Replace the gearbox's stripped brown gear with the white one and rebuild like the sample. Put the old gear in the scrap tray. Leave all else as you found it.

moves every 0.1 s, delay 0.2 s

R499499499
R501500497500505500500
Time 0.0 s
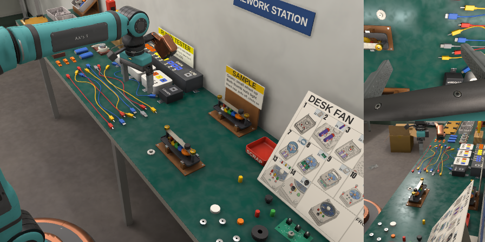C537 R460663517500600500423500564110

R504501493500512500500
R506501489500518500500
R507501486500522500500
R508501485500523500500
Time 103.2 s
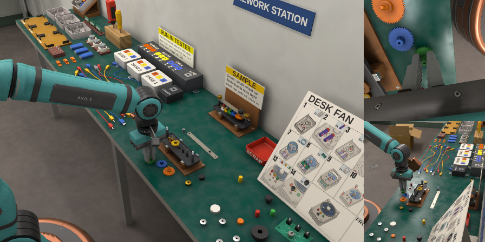C537 R471710473500600500418500443009

hold
hold
hold
hold
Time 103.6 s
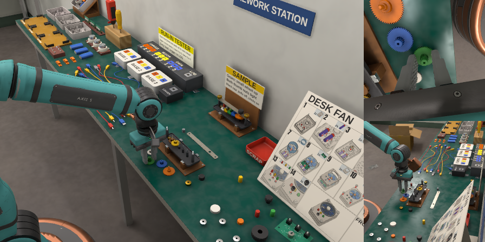C537 R471710473500600500418500443023

hold
R499489499
R499478500
R500464500
R503456502
R515454508
R529457517
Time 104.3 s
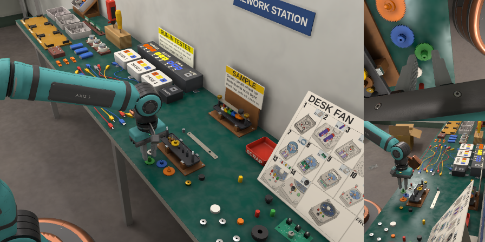C537 R471703473500600500418500443023

R543465525
R550474529
R546489526
R537504521
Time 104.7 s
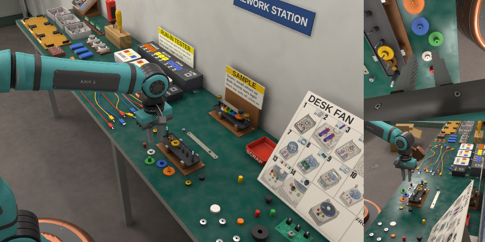C537 R481689479500600500418500443023

R522521513500500499500
R510531506
R502531502
R499526500
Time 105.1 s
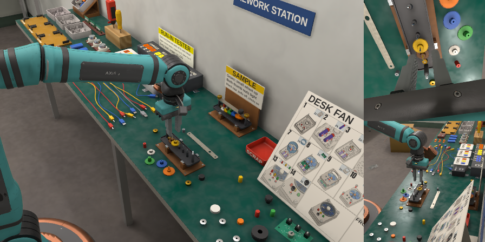C537 R493691485499600500418499443023

R499516500
R499509500
R499503500
hold
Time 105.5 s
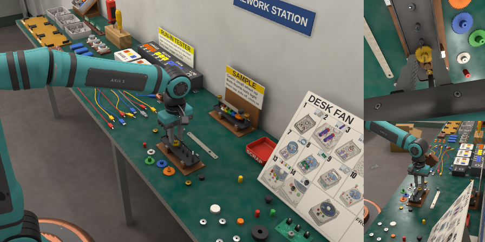C537 R493700486500600500418500443023

hold
R499499500500500500477
hold
hold
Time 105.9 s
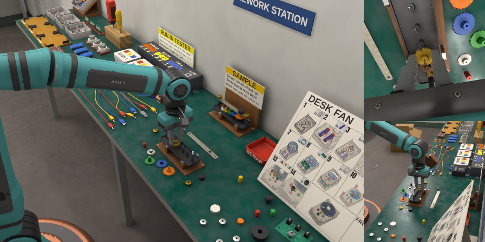C537 R493701486500600500418500443023

hold
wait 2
R499489500
R499478500
R498468500
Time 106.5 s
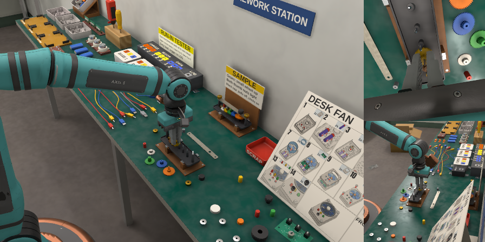C537 R493700486500600500418500443009

R496466501
R487470508
R476477517
R463489527
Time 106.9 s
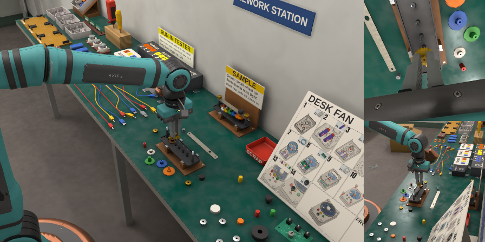C537 R492690486500600500418500443009

R454502533
R453522533
R459538529
R470548521
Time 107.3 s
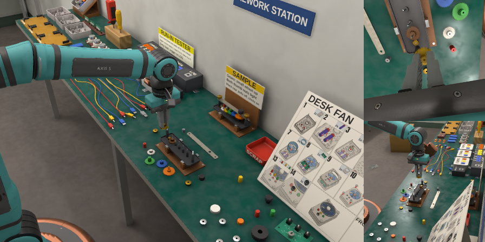C537 R479690496500600499418500443009

R482549513
R491540506
R496528502
R498516500
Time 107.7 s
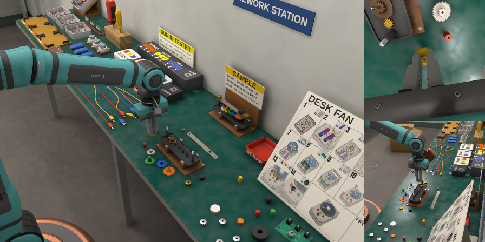C537 R471706502500600499418500443009

R498508499
R499503500
R499500500500500500515
hold
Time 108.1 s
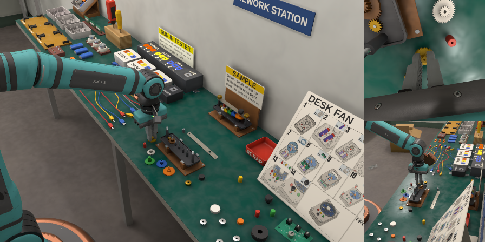C537 R471710502500600500418500443009

hold
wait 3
R500489499
R501477499
R504460496
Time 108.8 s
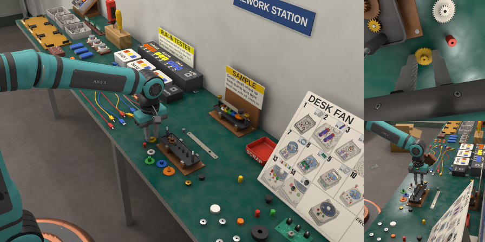C537 R471710502500600500418500443024

R509448493
R520445486
R530451480
R539472475
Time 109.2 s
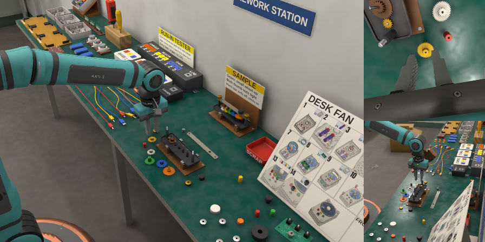C537 R473697501500600500418500443024

R541496473
R534520477
R524534484
R512535491
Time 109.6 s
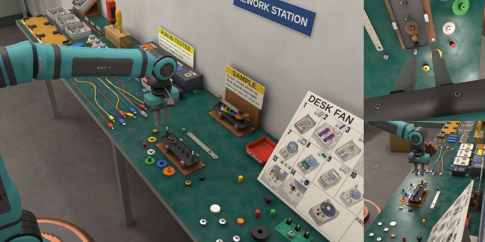C537 R485689493499600500418500443024

R505527496
R500517498
R499509500
hold
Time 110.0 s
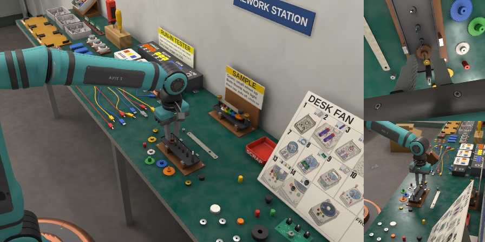C537 R490700490499600500418499443024

hold
hold
R498499500500500500476
hold
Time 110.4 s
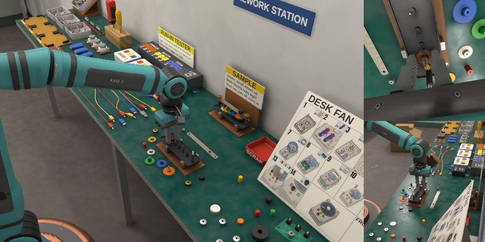C537 R490702490500600500418500443024

hold
hold
hold
hold
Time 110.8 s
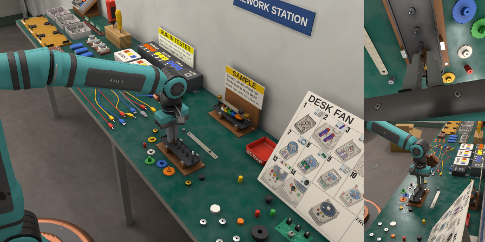C537 R490702490500600500418500443009

R499489499
R499478499
R499467499500499499500
R500464500500496500500
R504470499500491500500
R512479499500487500500
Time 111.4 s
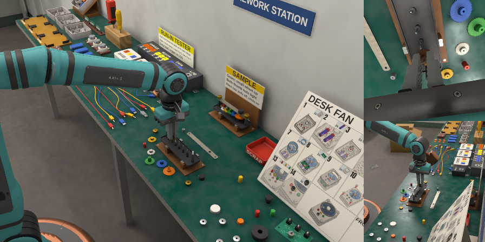C537 R490695490500600500418500442009

R527490497500483500500
R541496496500480500500
R555501495500478500500
R563502494500477500500
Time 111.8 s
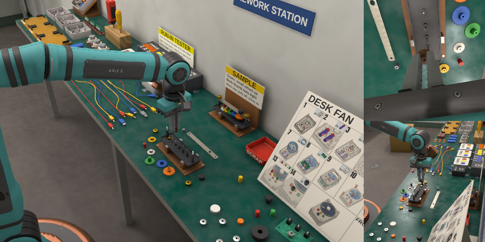C537 R495689489500600500428500430009

R567504494500476499500
R568506493500476499500
R567507493500475499500
R567508493500475499500
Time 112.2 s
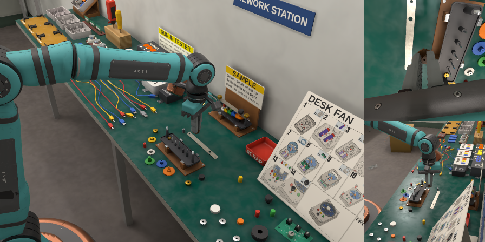C537 R516690488499600500449500414009

R567509494500476499500
R568510493500477499500
R567512494499479500500
R566514493499480499500
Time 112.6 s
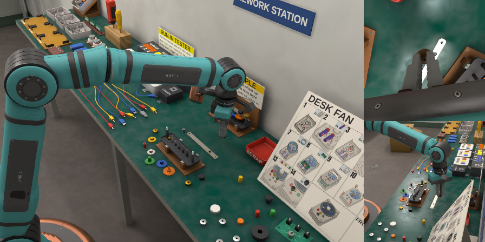C537 R539693486500600501476500403009

R560517494500483499500
R552519495500486499500
R536522496
R520524498
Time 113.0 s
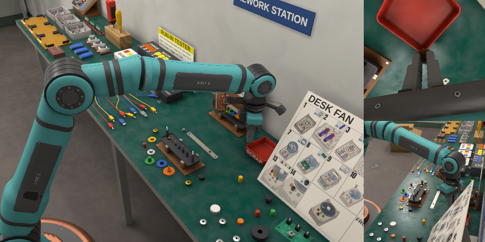C537 R561698484500600500498500400009

R507523500
R501519500
R499513500
R499507500
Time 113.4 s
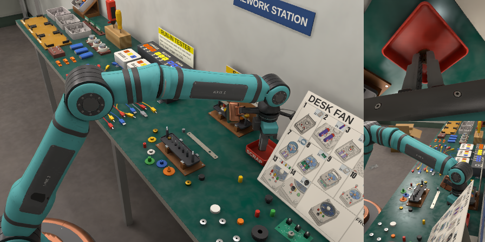C537 R569707484500600500503500400009

hold
R499500500500500500515
hold
hold
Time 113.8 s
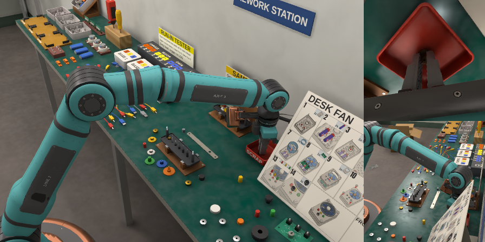C537 R569709483500600500503500400009

hold
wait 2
R498489500
R498479500
R493467500
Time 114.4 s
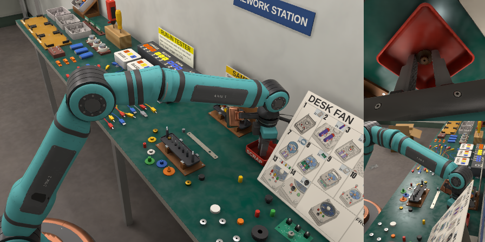C537 R569709483500600500503500400024

R486463500
R470463501500501500500
R454468501500503500500
R441474501500507500500
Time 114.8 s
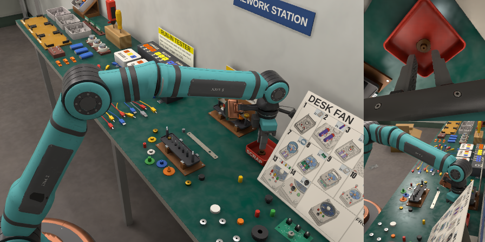C537 R565699484500600500503500400024

R435480500500510500500
R433485501500513500500
R432489501500515500500
R431491501500517500500
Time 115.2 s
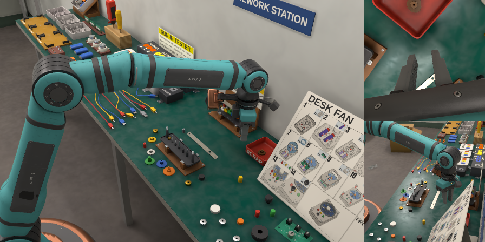C537 R545692484500600500493500400024

R431494501500519500500
R431496501500520500500
R430499502500521501500
R431501501501522501500
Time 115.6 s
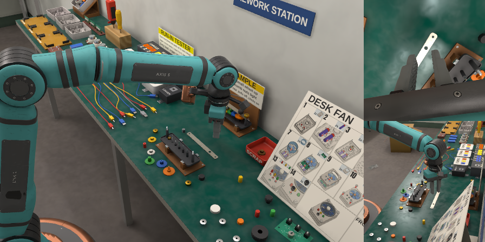C537 R523690484501600500472500404024

R431503501501523501500
R431506501501523500500
R431509501500522500500
R433514501500521500500
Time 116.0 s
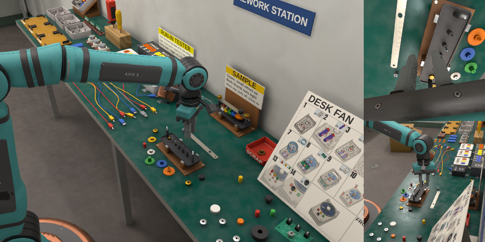C537 R500691484500600500448500414024

R437519501500520500500
R446524501500519501500
R457526500500517501500
R472524500501514501500
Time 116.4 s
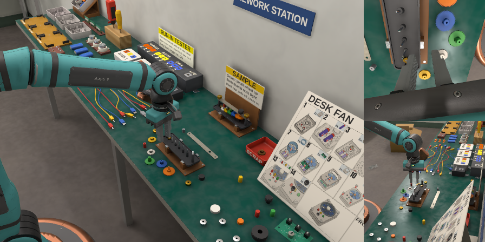C537 R479697484501600500429500429024

R484519500501512500500
R493512500501509500500
R497507500500506500500
hold
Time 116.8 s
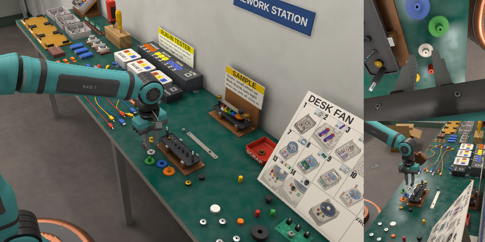C537 R472704484500600500419500441024

hold
hold
R499505499
R498510499
R498512499
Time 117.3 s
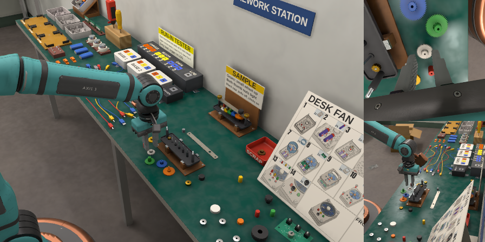C537 R471705484500600500418500443024

R499510500
R499507500
R500504500
hold
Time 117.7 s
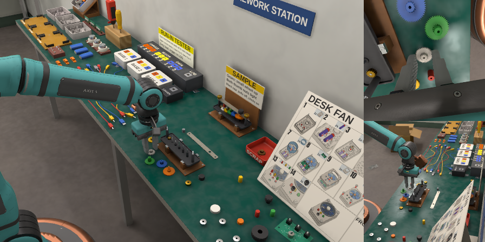C537 R471709484500600500418500443024

hold
R499499500500500500476
hold
hold
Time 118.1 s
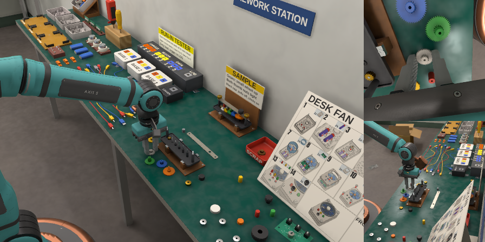C537 R471710484500600500418500443024

hold
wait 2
R501489500
R504478501
R515463504
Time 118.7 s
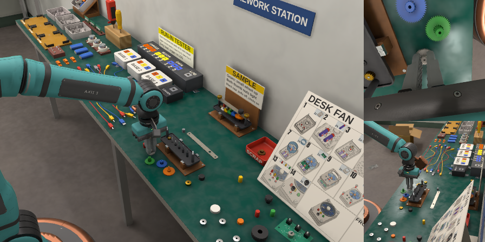C537 R471710484500600500418500443009

R527456507
R538458511
R542467512
R536480510
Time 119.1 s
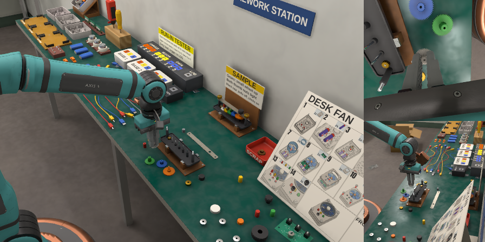C537 R477699486500600500418500443009

R527490507
R516497504
R508501502
hold
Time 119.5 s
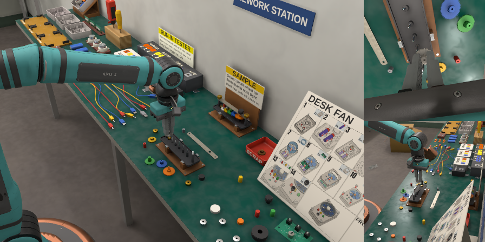C537 R489692489499600500418499443009

hold
hold
hold
R499502499
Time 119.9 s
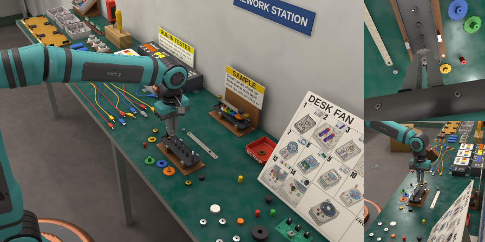C537 R490693490500600500418500443009

R499504499
R499505499
R499503500
R499502500
hold
